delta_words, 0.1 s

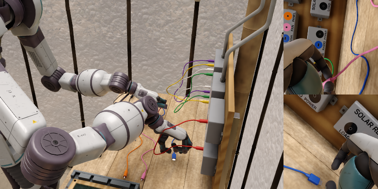R 141 827 879, 6 99 -10, 99 -7 -13, 15, tips 24 34 133, 26 83 135, 9 55 93. L 110 797 1190, 68 63 39, -65 25 72, 0, tips 24 -44 133, 27 -71 135, 9 -56 78. Base. Camera 872, 0 52 85, 100 0 0

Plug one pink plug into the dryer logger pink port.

R down 1t500499500i500500500m500500500 L right 2 up 13 near 21 tipaway 4 cw 5 tipleft 6 open 1t501492496i501508496m500500500 B500500500
